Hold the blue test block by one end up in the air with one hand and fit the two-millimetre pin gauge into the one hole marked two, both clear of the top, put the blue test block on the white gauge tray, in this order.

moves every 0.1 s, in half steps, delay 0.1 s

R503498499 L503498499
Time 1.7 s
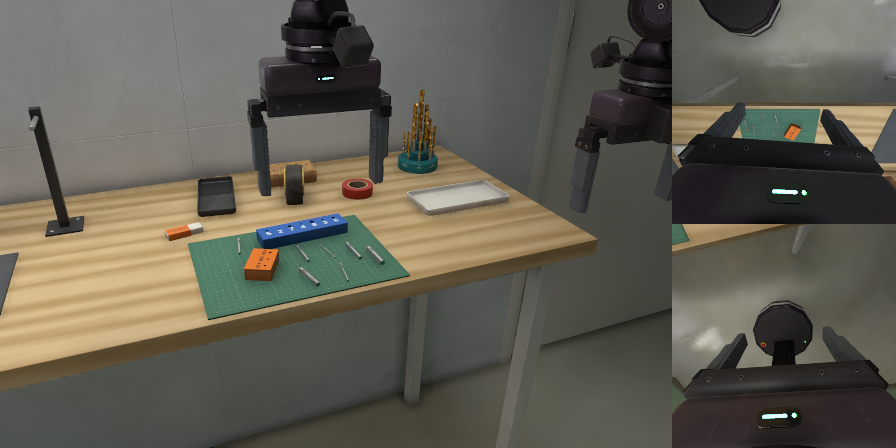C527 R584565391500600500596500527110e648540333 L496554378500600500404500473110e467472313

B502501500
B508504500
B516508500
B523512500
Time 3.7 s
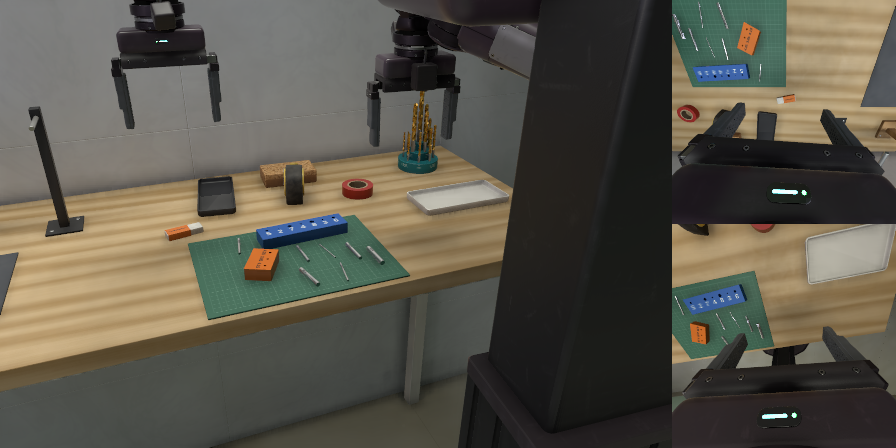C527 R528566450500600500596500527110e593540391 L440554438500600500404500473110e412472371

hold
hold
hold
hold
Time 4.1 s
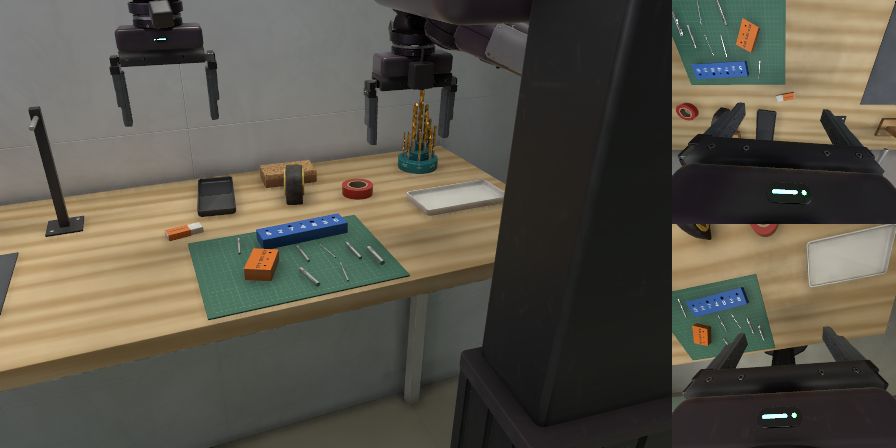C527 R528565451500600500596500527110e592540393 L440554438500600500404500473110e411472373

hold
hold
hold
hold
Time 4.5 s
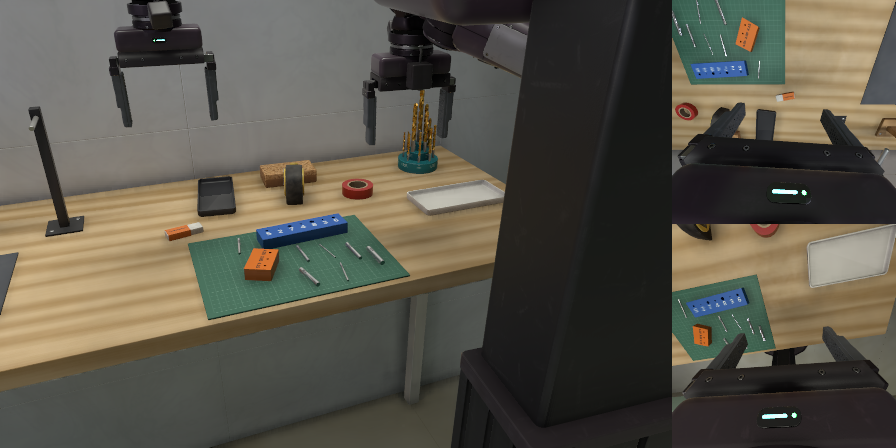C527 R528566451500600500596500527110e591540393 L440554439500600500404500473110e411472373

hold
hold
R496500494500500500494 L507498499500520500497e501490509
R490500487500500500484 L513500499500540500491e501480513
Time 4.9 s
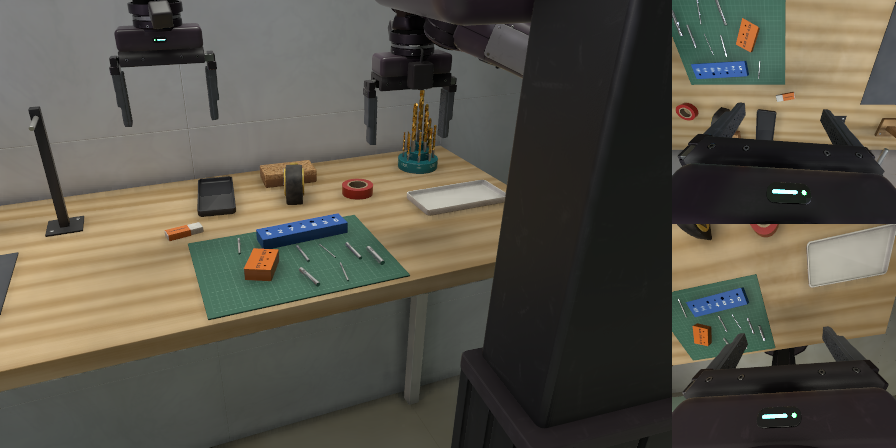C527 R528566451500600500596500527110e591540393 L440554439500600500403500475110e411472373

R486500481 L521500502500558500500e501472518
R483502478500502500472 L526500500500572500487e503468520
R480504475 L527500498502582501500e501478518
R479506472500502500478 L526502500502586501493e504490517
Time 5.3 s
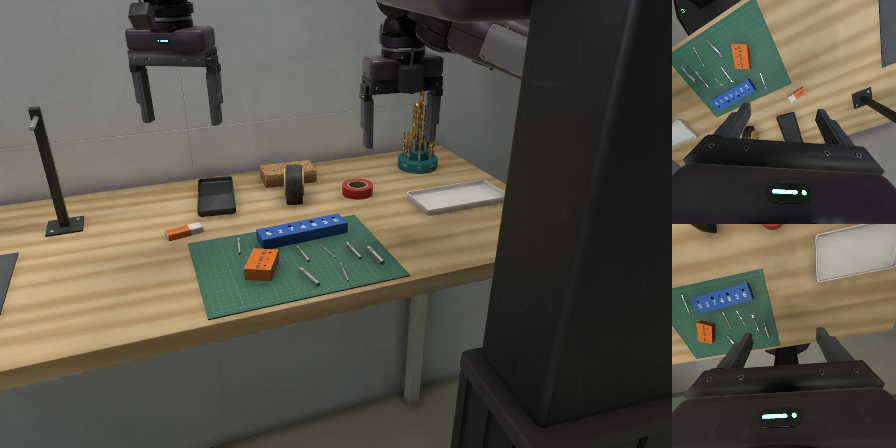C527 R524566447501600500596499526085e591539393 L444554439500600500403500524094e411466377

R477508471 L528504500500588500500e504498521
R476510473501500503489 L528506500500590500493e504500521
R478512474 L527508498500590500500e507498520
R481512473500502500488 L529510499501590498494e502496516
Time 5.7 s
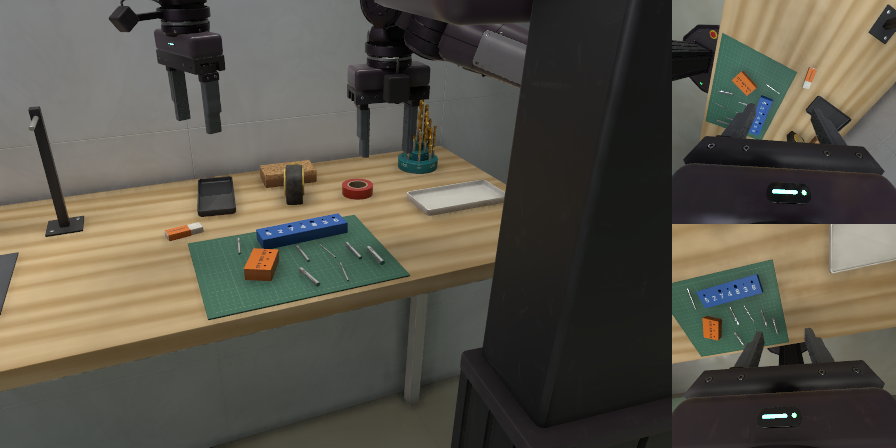C527 R518568441500600500597500526059e591540393 L450556439500600500440500580080e412465380

R480514475 L528512500504590495500
R480516475500502500488 L528514500507590494493
R480518475 L528514500510588491500
R480520475499500502488 L528516500513588488493
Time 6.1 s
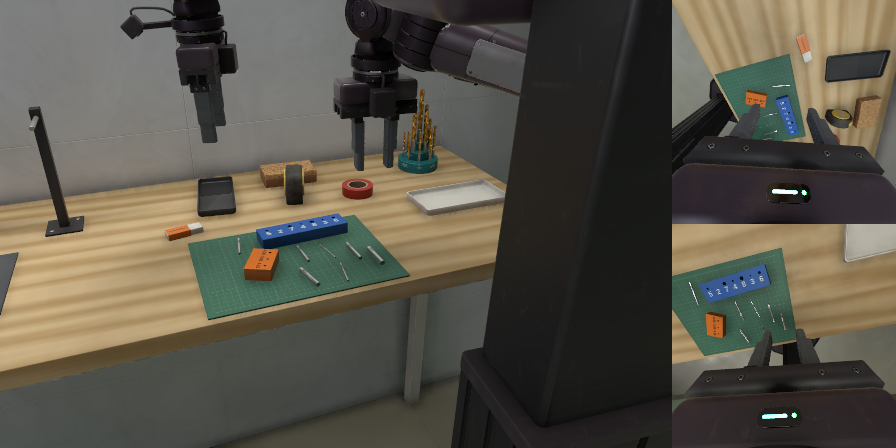C527 R513572436501600500597499524035e590540394 L455559440505600502506497600067e412465382

R482520475499500502500 L528520500516586487500e496504488
R483520478500502500494 L528520500520586487497e497504486
R484522481 L527522502525586486500e496508479
R486524481 L525524502528584485500e496510479
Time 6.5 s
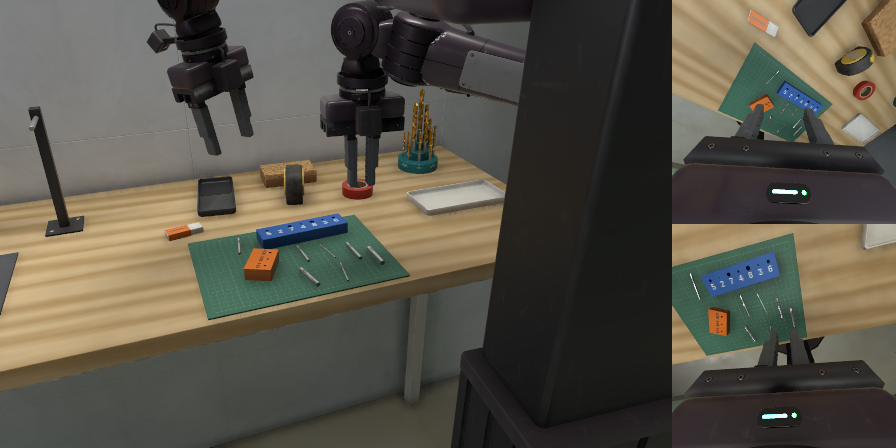C527 R508577431501600500597499523017e589540394 L461564440518598508565482574057e412466379

R486524481 L525526502531584487500e497512481
R488524482499502502500 L523528503537582489500e497510486
R487526484 L521532502540580492500e499512491
R489528485 L522534500542580493500
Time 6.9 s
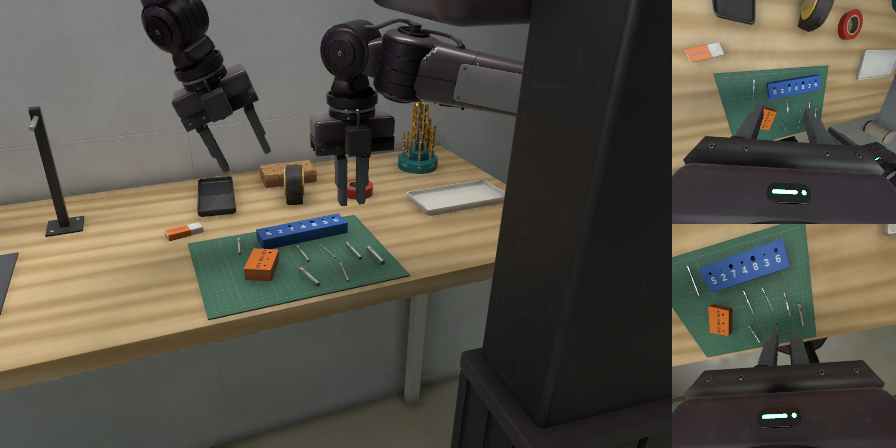C527 R505583427500600500597500523017e588540394 L466571441534593515592464514057e411468374

R491528485 L520538499543578496500
R493530486500502500500 L517540500546576499500
R494530489 L515542500549576502500
R493530491 L513546499549574507500
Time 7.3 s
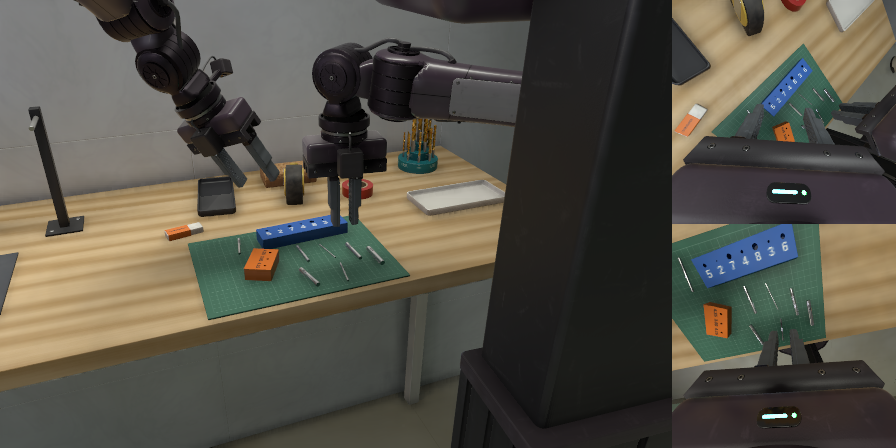C527 R502590424501600500598500522017e588539393 L470580441547586520579469448057e411471374

R497526492 L509542499542564508500
R500520496502502501500 L506534500533552509500
R502516496 L504526500525536508500
R501510498 L505520498517524505500
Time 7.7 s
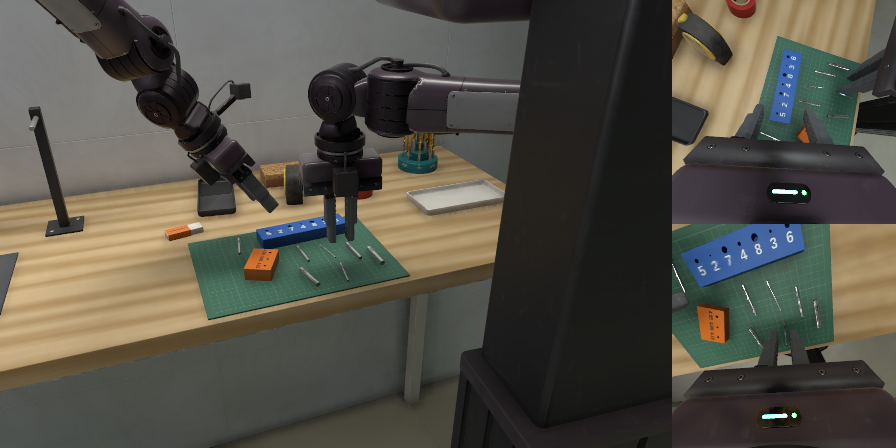C527 R501595423500600500598500521017e587539393 L471589442552582522548494412057e412475379

R501504498 L503510497509514504500
hold
hold
hold
hold
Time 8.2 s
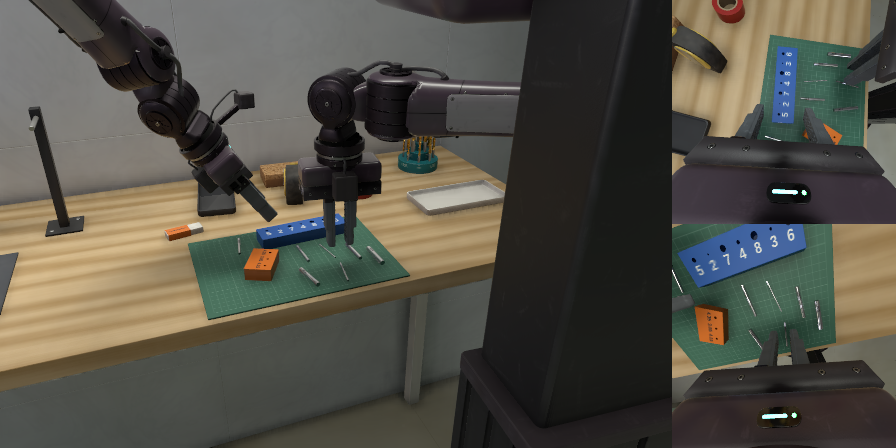C527 R501596423500600500598500521017e587539393 L471591442553582523540500408057e413477380

hold
R505498498 L503496497
hold
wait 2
R503510499499498502500 L503512499500500500491
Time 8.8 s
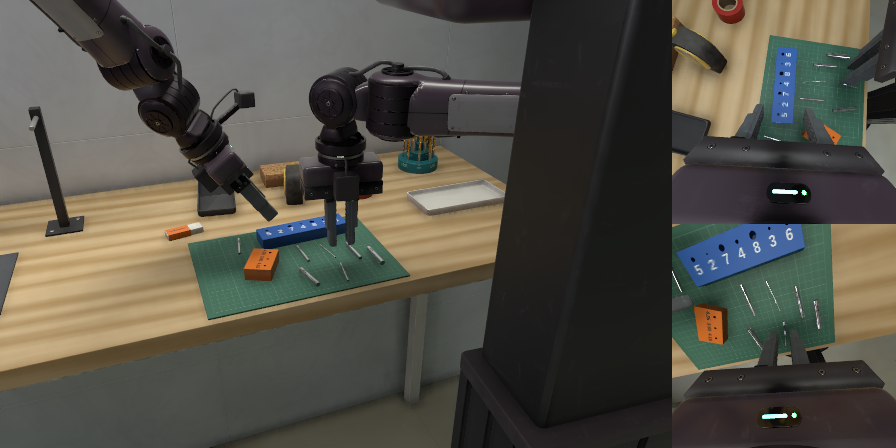C527 R501596423500600500598500521017e587539393 L472590441553582523540500408057e413476380

R503522499 L500526500
R503532499500498500500 L501538498
R503536499 L501546498
R503532499 L501542498
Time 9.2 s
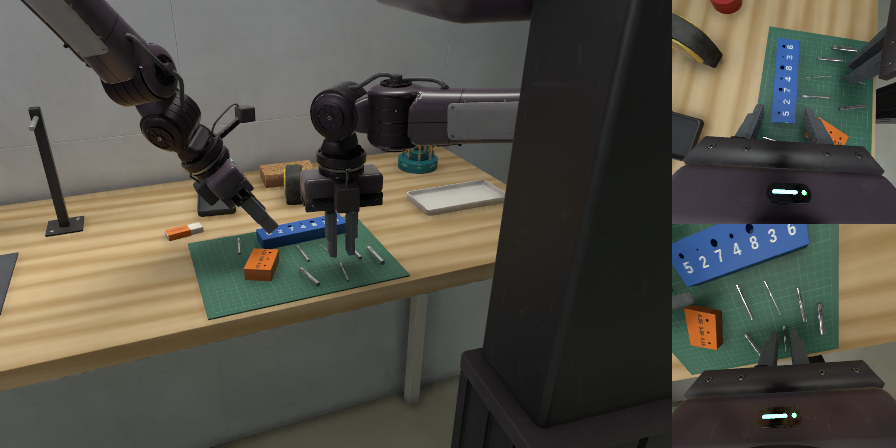C527 R502602423500600500597500522017e587539392 L471597441553582522540499408053e414479382

R503524497 L503530499
R503516497 L503518499
R503508499 L501510498
L501504498
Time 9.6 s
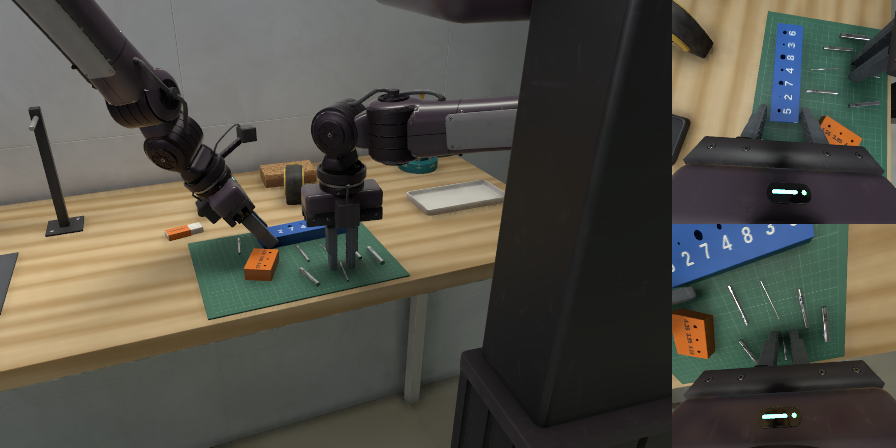C527 R502607423500600500597500522017e586539392 L471604442553582523540500408048e416484385

hold
hold
R503504499500500500484 L503498499500500500460
L503498499500500500460
L503498499500500500460
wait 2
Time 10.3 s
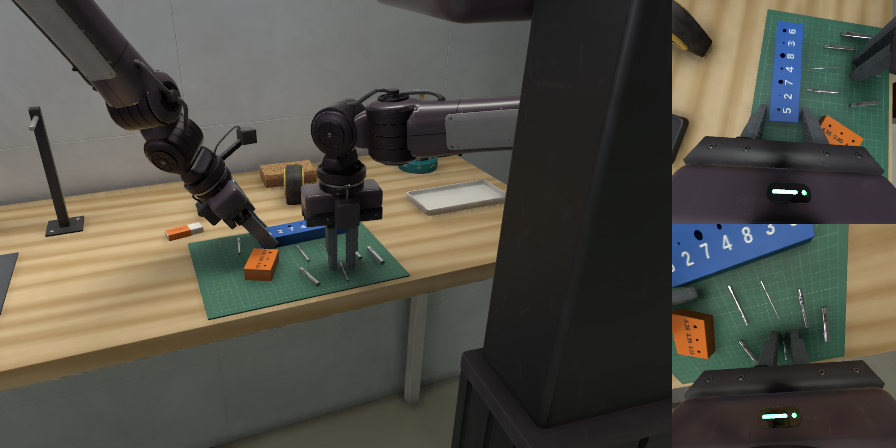C527 R502607423500600500597500522017e586539392 L471604441553582523540500408048e417484386

L500498500502500501490
L502498501502500501490
L503498499500500500490
hold
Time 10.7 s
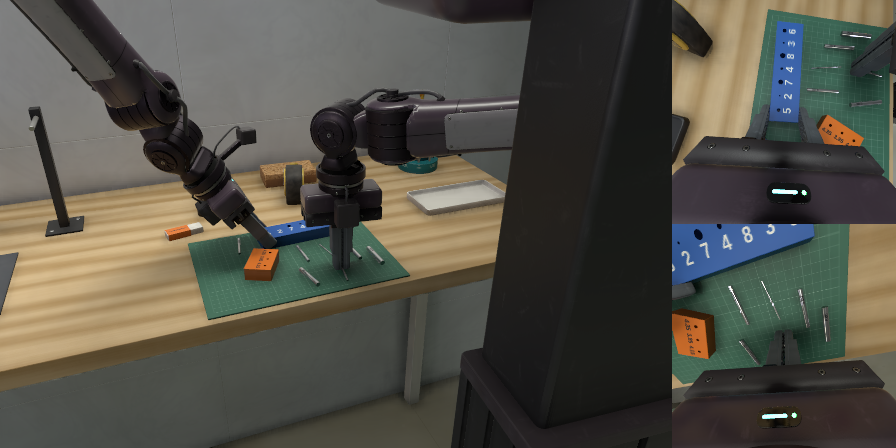C527 R501607423500600500597500522002e586539392 L471604441553582523540500408040e417484385

hold
hold
hold
R503504499500500500514
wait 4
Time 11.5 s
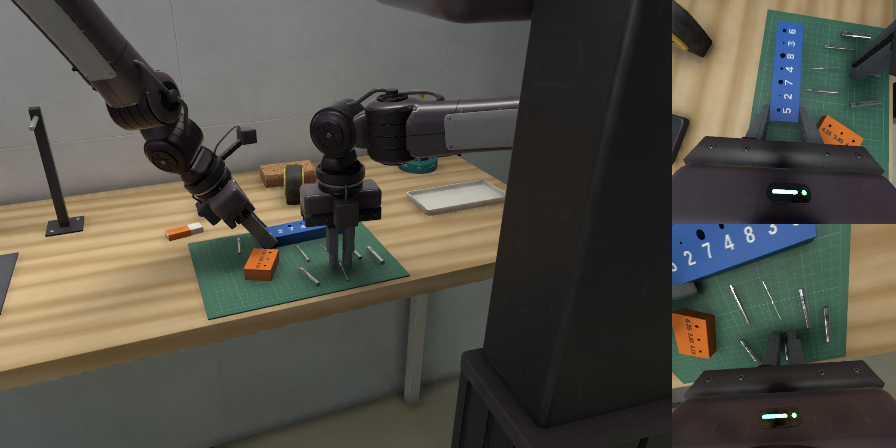C527 R501607423500600500597500522016e586539392 L471604441553582523540500408040e417484386

hold
hold
Re503502510
hold
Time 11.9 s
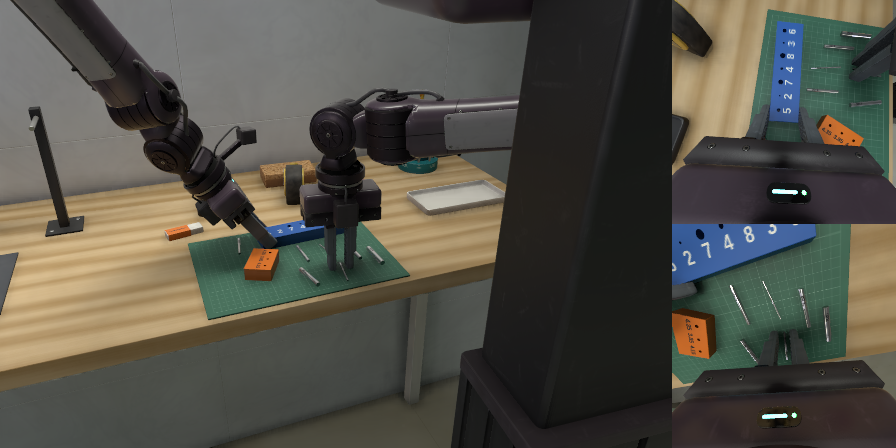C527 R501607423500600500597500522016e586539392 L471604441553582523540500408040e417484386

Re498500514
Re496498520
Re494498521
Re493498523
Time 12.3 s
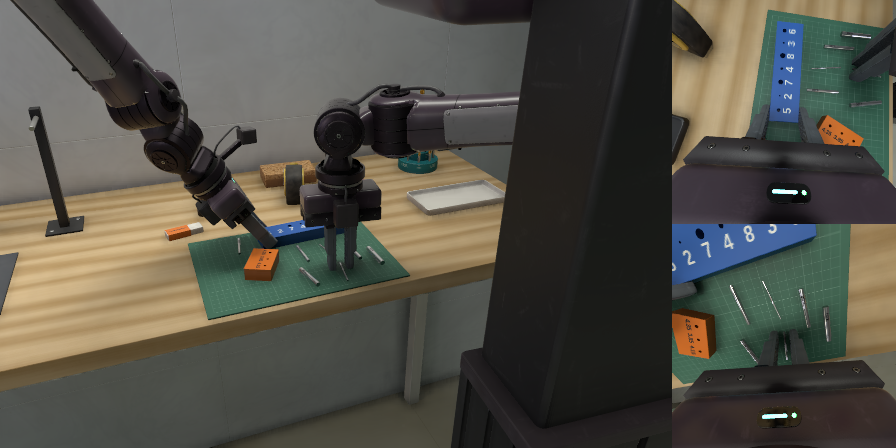C527 R501607423500600500597500522016e586539395 L471604441553582523540500408040e416484385

Re489496526
Re488496530
Re486494533
Re485492537
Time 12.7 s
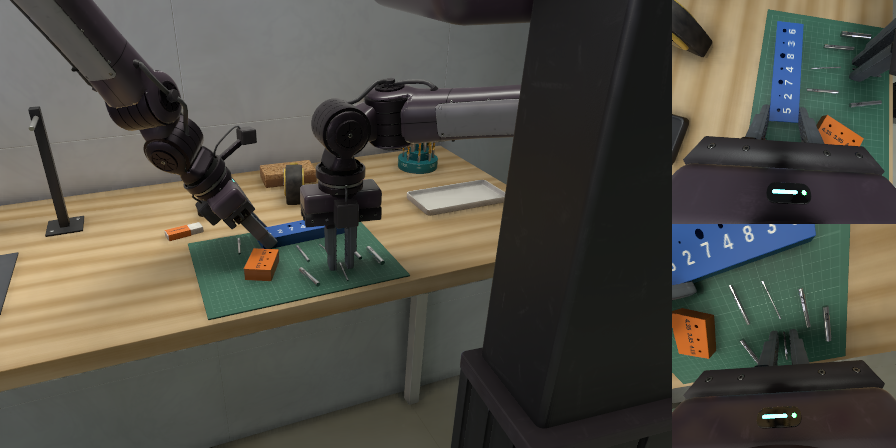C527 R501607423500600500597500522016e584539400 L471604441553582523540500408040e416485385

Re485490542
Re485488548
Re485484554
Re485480559
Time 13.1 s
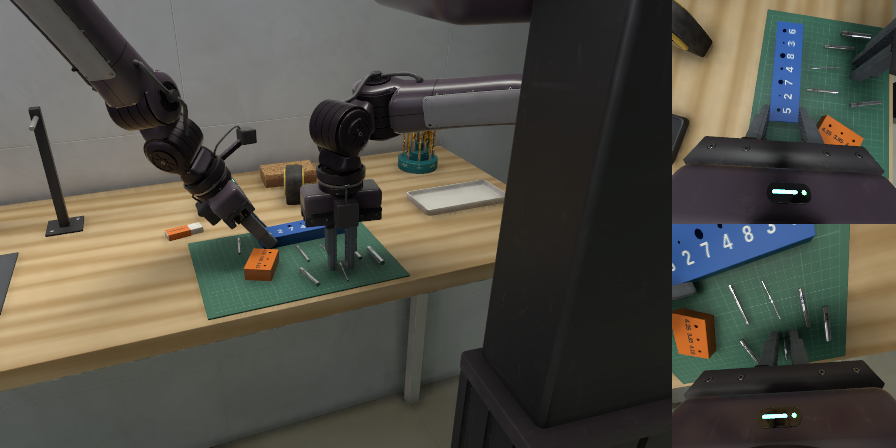C527 R501607422500600500598500522016e581537408 L471604441553582523540500408040e416484385

Re488476562
Re486472566
Re486468566
Re485464563
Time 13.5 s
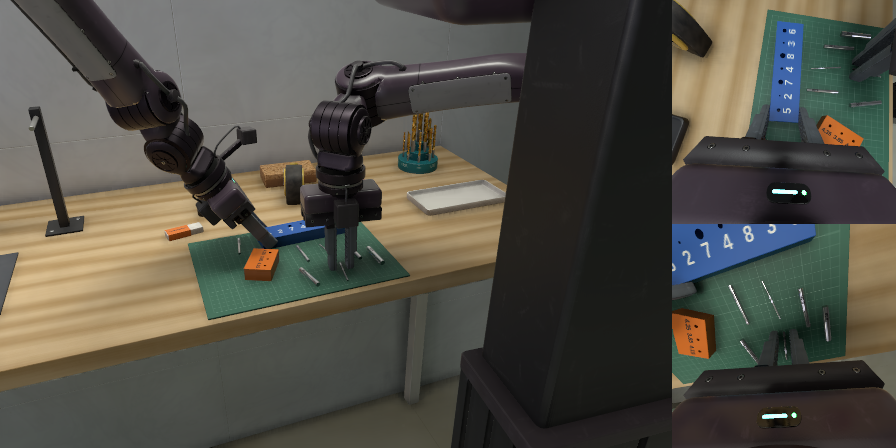C527 R501607423500600500598500522016e578532420 L471604441553582523540500408040e416485385

Re484460560
Re480456559
Re478454554
R502502501e478454545 L501496498
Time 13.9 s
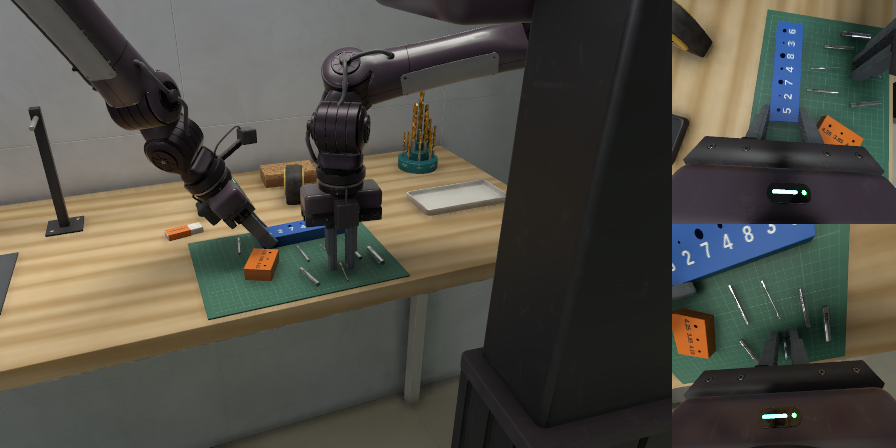C527 R501607423500600500597500522016e574524433 L471604441553582523540500408040e416484385

R501488503e484468530 L498486499
R499474508500496500500 L494476500
R494468515500484500500 L485472500
R488470523502474501500 L478472500
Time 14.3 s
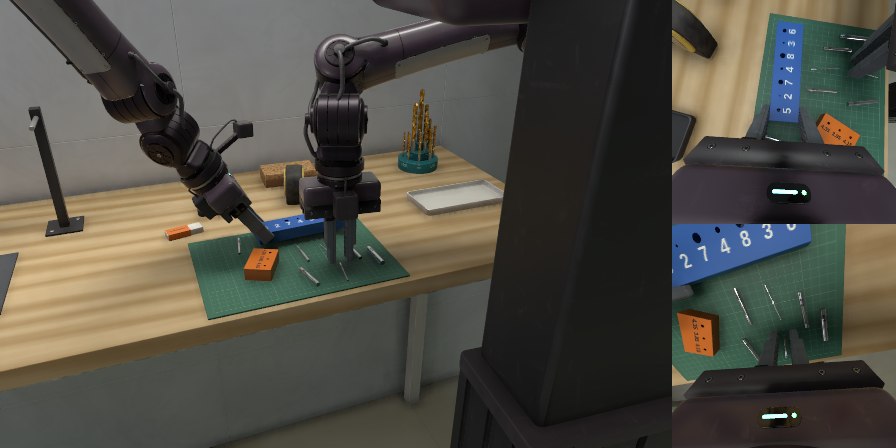C527 R501603424500600500597500525016e571517440 L470601442553582523540500408040e415483384

R483474532500468500500 L470478501
R481480537500466500500 L467486502
R482488540500474500500 L471492503
R482492538500482500500 L480494503
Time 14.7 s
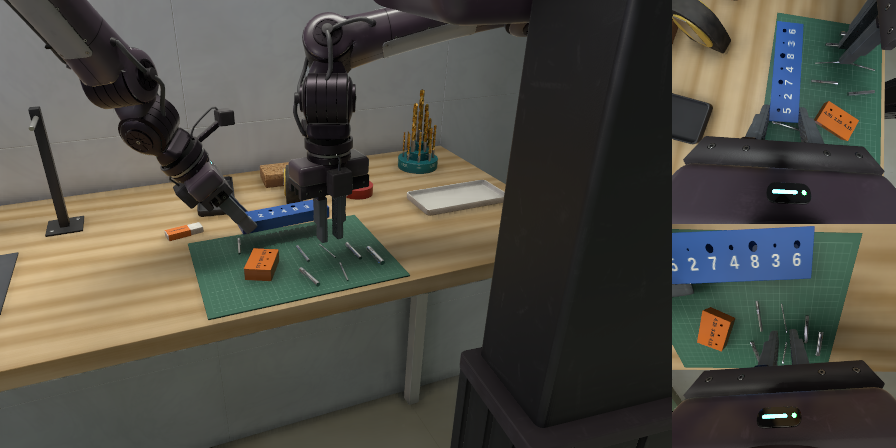C527 R497599432500600500588500547016e568512444 L463597442553582523540500408040e414479381

R488494530 L492496499
R492496519499496502500
R496496509
R501498503502500501500 L503498499
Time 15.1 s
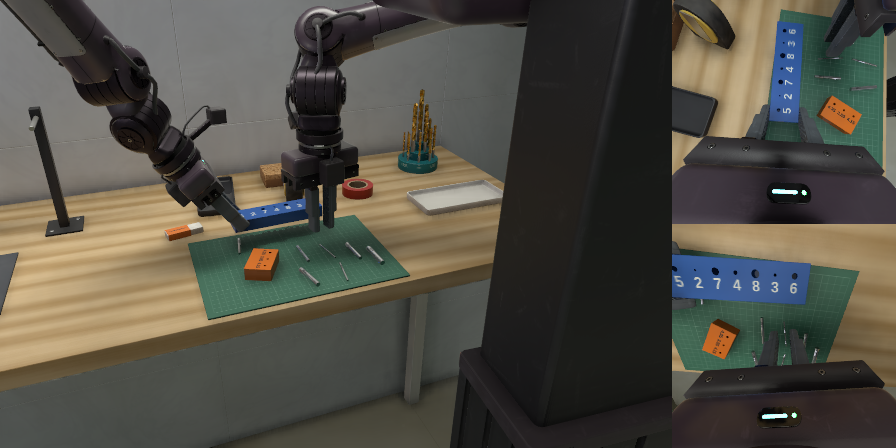C527 R494598438500600499585500553016e565509445 L461597442553582523540500408040e413479380

hold
hold
R503502497
R503516497
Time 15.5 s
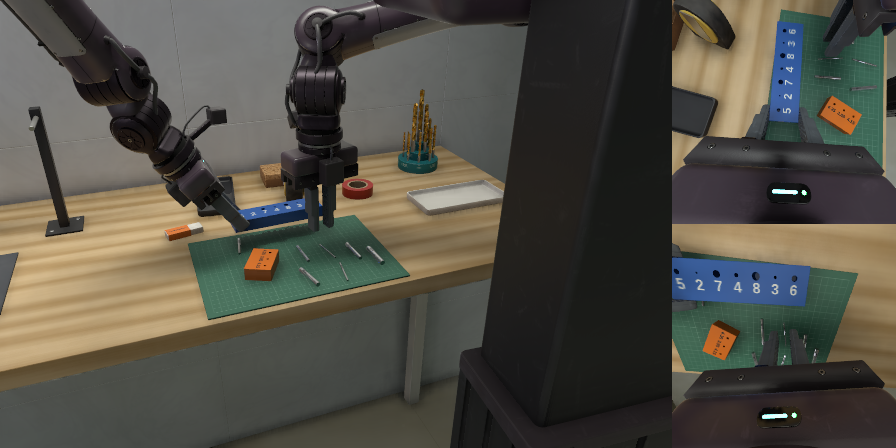C527 R493598438500600500585500553016e565509445 L461597442553582523540500408040e413479380

R503530499
R503534499
R503532499
R503524499
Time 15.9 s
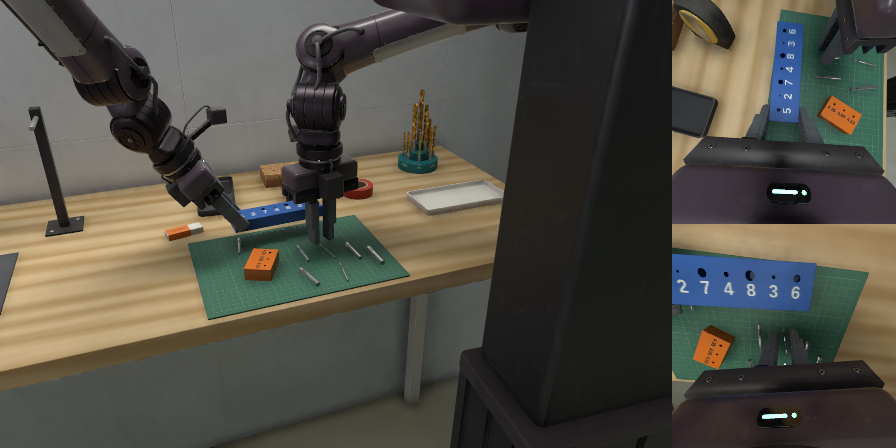C527 R494604438500600500585500553016e564510443 L461597442553582523540500408040e413479380

R503514499
hold
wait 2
R503504499500500500484
hold
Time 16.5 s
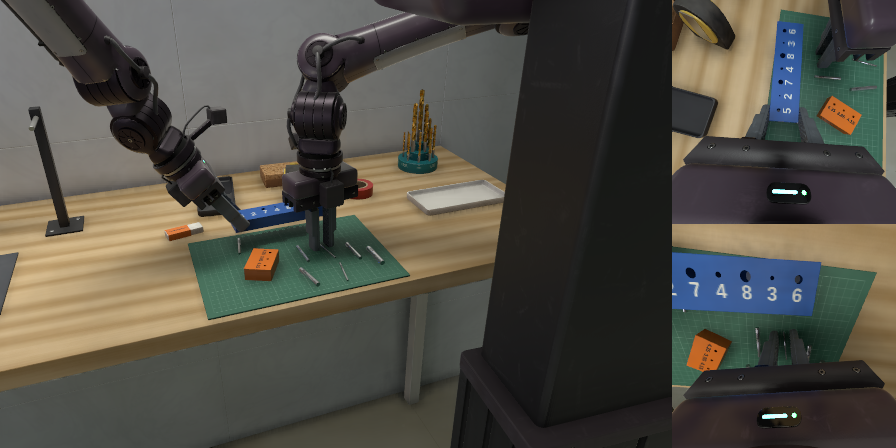C527 R494607438500600500585500553016e564511442 L461597442553582523540500408040e413479380

hold
hold
hold
hold
hold
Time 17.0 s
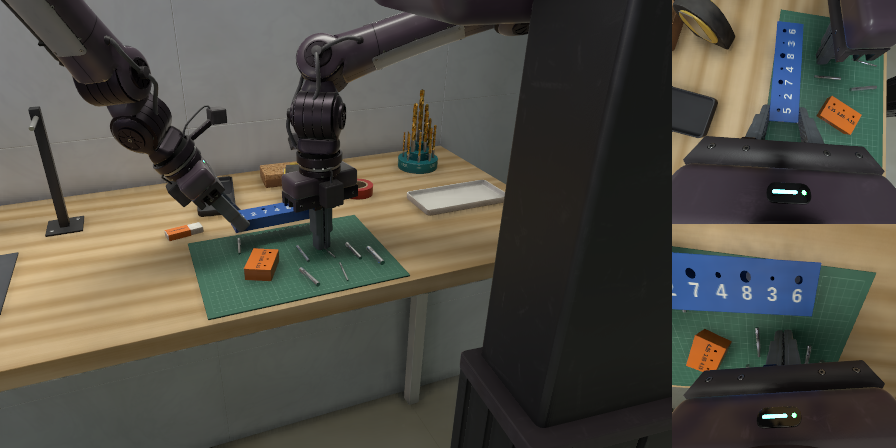C527 R494607438500600500585499553001e563511442 L461597442553582523540500408040e413479380

hold
R503486499
R504464500501502503500e507486516
R504438506510502513500
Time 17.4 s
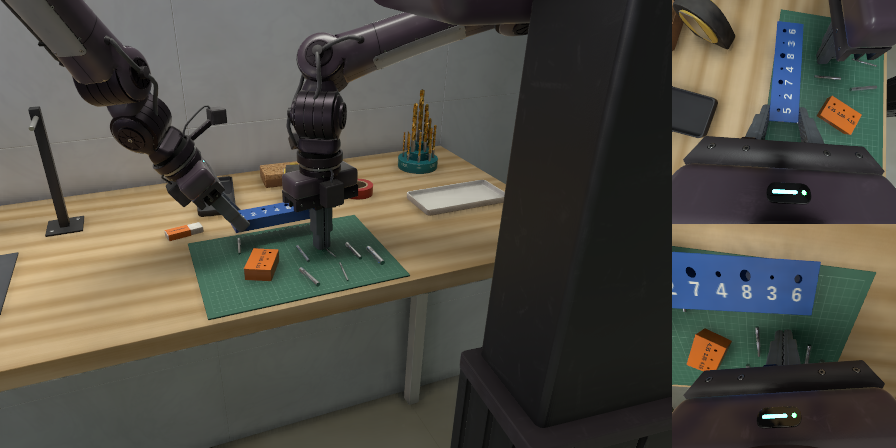C527 R494606438500600500585500553001e564511442 L461597442553582523540500408040e413479380

R508422512519502523500 L503494499
R512412518525504529500 L507486499
R516406524530506534500 L512476503e496496488
R518410531531504534500e583472536 L522466509e496500488
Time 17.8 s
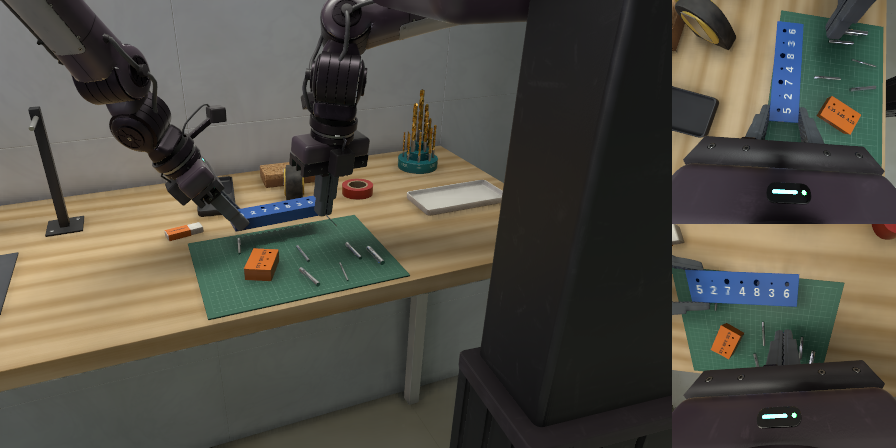C527 R495590441485598513586506551001e577508450 L461596443553582523540500408040e413478380

R519418538531504534500e585464530 L534460516
R521424543531504536500e592458524 L557458530
R524432542529504535500e589442525 L579458539
R525446540526504532500e564422528 L589460542
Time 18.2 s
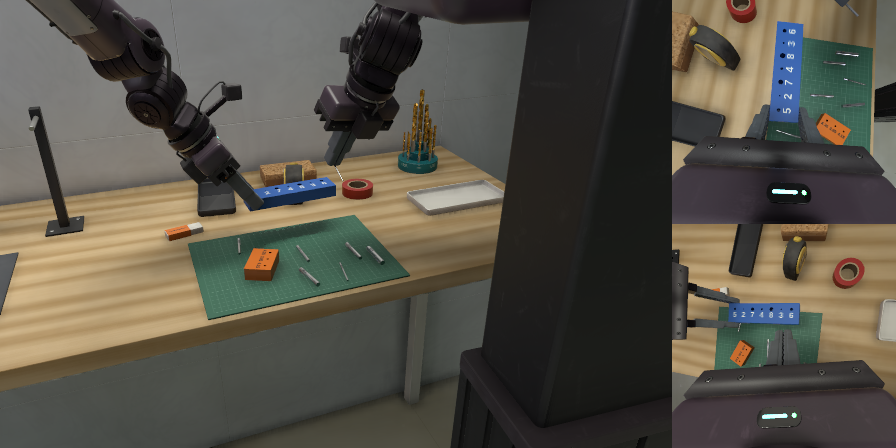C527 R498571449461585536584517551001e596500457 L469588447553582523540500408040e413477380

R524456538525504529500e536410529 L586466543500502500500
R521464534524504527500e508410527 L580472541
R518470531520504525500 L576476537
R518474529520502525500 L572478536501502498500
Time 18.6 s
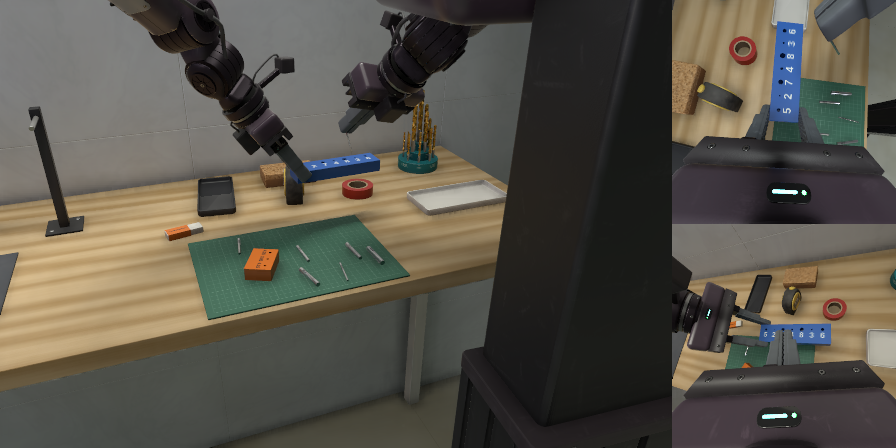C527 R504561457446566551581525553001e605482463 L487580457553582522539500408040e417478391

R518478529521502523500e452464511 L562482529
R517482526519504523500e488526497 L549484522
R519486523517504522500e520570487 L544484520502502501500
R523486524520504525500e525580480 L540484518
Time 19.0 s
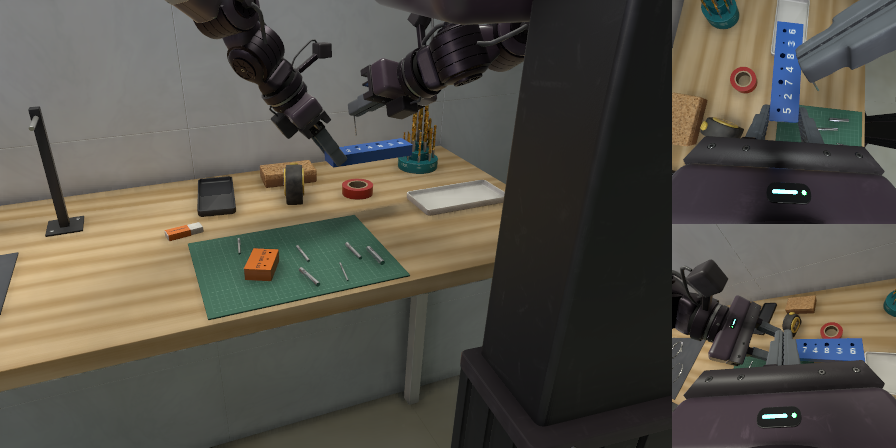C527 R507557464437548561577531555001e599475465 L501577464553582522538499408040e422479400

R525490529527504530500e522588472 L533484514
R525494529531506534500e526596463 L524484510500502500500
R524496525531506536500e528600451 L513488505
R522502515529506535500e535598441 L504492500
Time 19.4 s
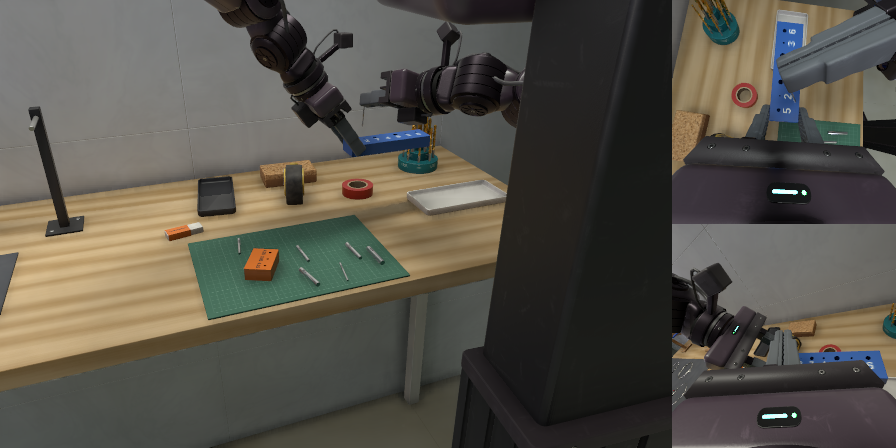C527 R512554471431522569572536559001e604493459 L508573467553582521537500407040e426478405

R519506508527504530500e536590433
R516508502521504523500e527570438
R513510501511502515500e515548457
R505508498505502509500e506526474
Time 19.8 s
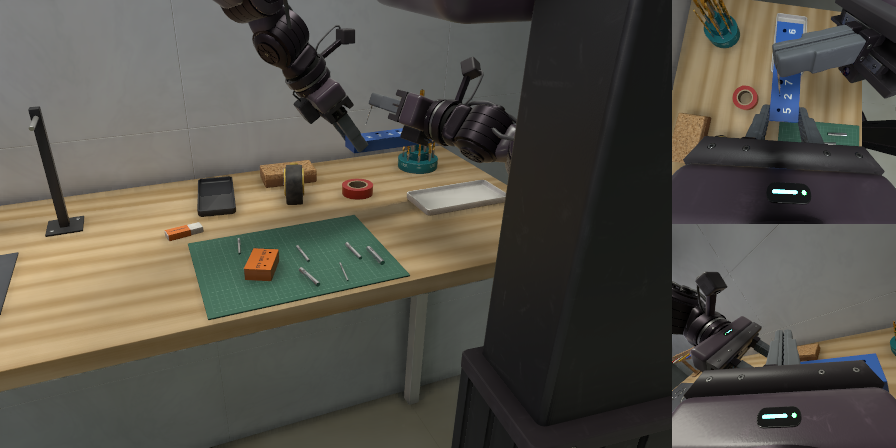C527 R516555474432493573565540565001e611512446 L509572467553582521537500407040e426478405

R501504498503500503500
hold
R501500498
hold
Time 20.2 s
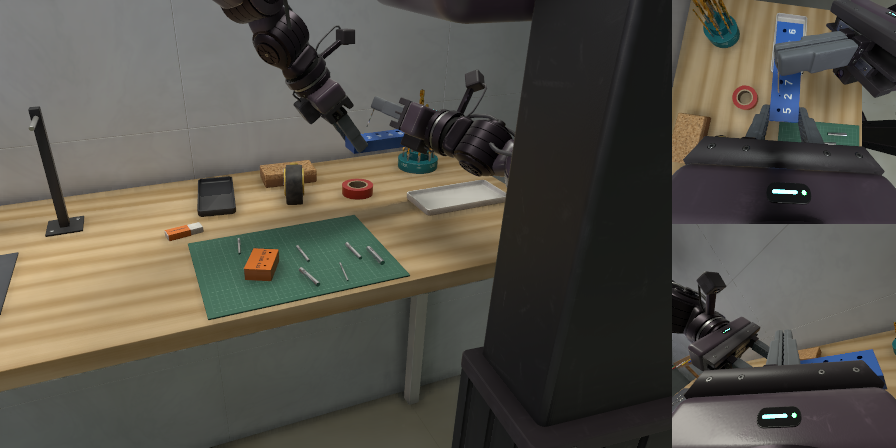C527 R517557474433488573564540566001e612515442 L509573467553582521537500407040e426478405

hold
hold
hold
R499500497 L499498497
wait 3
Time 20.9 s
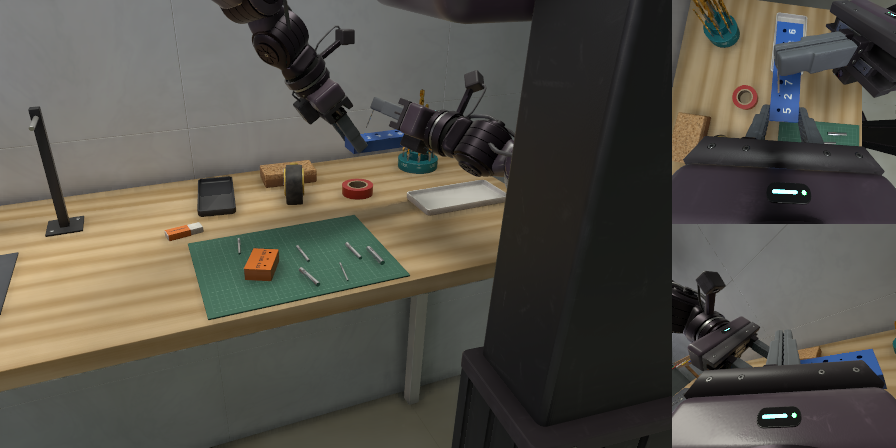C527 R516557474433488573564540566001e612516442 L508573467553582521537500407040e426478405

R498508495499500497500
R497518492497500497500e502510490
R498516495e506512485
R501508498e507508488
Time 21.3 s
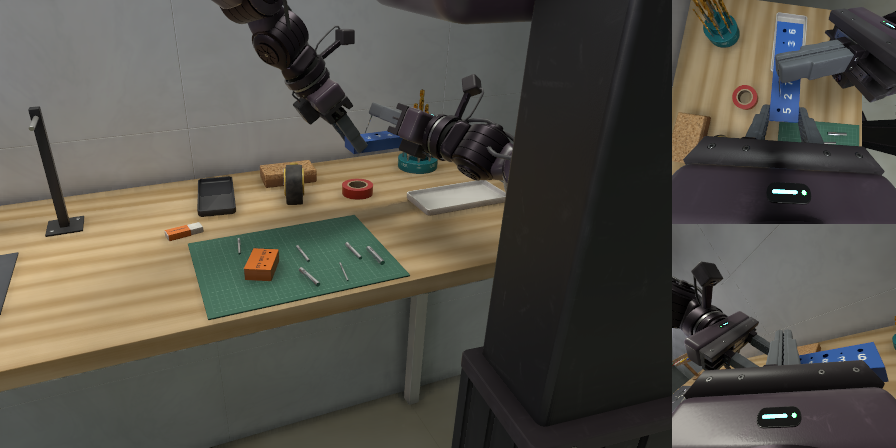C527 R516560473432490573564540565001e612517441 L508573467553582521537500407040e426478405

R503504497e508506490
Re509504493
R504500500
R501500503e509502493
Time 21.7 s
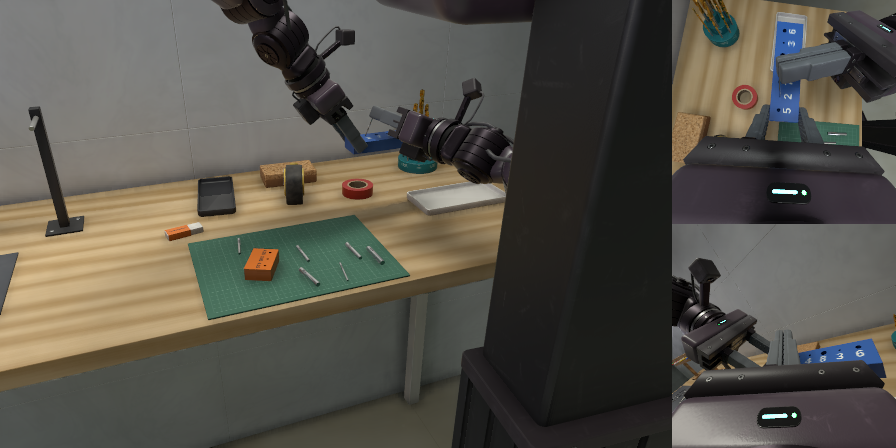C527 R516560473432490573564540565001e614518439 L509573467553582521537500407040e426478405

R503500499e511504489
R507500494e510504491 L501498498
R504500495e509504493
R503500499e509502493
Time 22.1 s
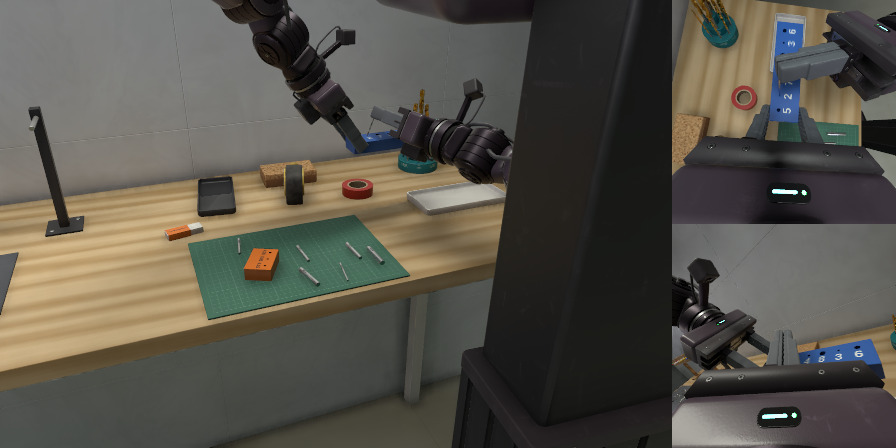C527 R517561473432490573564540565001e616519437 L509573467554582520536500407040e426478405

R502498501
hold
hold
R498498495506500485500e512498496
